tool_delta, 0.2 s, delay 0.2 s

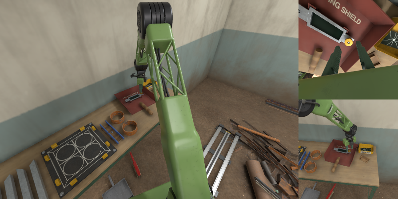R -70 641 903, -2 100 0, 10 0 100, 43. Base. Camera 1523, 0 64 77, 100 0 0

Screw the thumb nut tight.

R500487456500518548560 B500500500
